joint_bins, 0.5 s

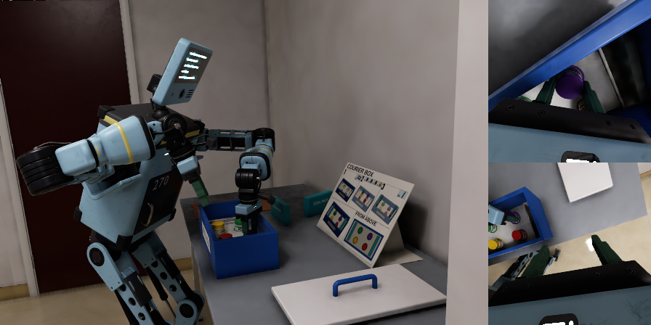R joints 142 75 -96 130 99 -83 27, 416 -295 310, 30 17 -94, 49 -87 0, 81. L joints 114 15 -106 103 85 -74 79, 420 16 79, -1 0 -100, -17 -99 0, 47. Torso joints 418. Base. Camera 897 -1176 591, -37 91 -19, 93 36 -6

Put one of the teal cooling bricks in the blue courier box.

129 128 129 128 129 127 128 187 134 128 125 131 131 130 130 134 127 128 128 128
